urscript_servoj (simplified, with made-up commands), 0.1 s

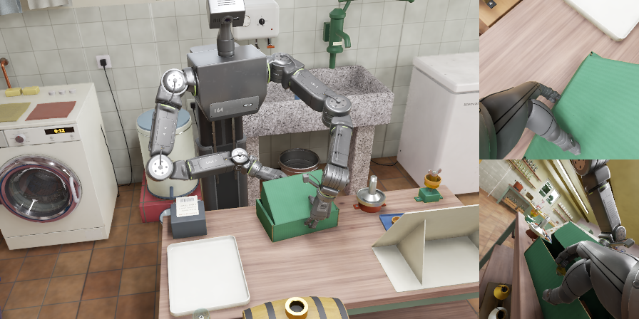R joints 35 27 -92 117 -25 -48 69, 352 103 73, 33 37 -87, 59 64 50, 51, tips 13 8 105, 20 70 106, 4 71 105, -8 34 55, -18 33 50. L joints 74 22 -95 56 101 -81 14, 519 127 89, -77 6 -64, -58 34 74, 79, tips 12 7 104, 20 -84 106, 5 -85 105, -8 -34 56, -17 -33 50. Torso joints 782. Base. Camera 1541 -433 1004, -81 26 -52, 32 95 -4
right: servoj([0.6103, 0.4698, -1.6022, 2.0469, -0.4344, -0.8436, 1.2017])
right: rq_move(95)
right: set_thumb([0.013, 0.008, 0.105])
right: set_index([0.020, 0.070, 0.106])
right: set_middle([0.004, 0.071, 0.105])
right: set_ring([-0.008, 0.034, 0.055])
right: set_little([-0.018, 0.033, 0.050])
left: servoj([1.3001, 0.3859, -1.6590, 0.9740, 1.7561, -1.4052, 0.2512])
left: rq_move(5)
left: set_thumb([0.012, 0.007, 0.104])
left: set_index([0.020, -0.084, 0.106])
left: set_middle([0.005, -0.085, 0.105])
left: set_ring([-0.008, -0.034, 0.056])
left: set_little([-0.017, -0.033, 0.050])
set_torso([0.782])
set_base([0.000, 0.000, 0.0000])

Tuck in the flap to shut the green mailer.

right: servoj([0.6095, 0.4662, -1.6016, 2.0452, -0.4321, -0.8472, 1.2014])
right: rq_move(96)
right: set_thumb([0.014, 0.008, 0.105])
right: set_ring([-0.008, 0.034, 0.056])
left: servoj([1.3310, 0.4963, -1.7143, 1.2141, 1.6795, -1.2441, 0.3633])
left: rq_move(18)
left: set_index([0.020, -0.076, 0.107])
left: set_ring([-0.008, -0.034, 0.055])
left: set_little([-0.018, -0.033, 0.050])
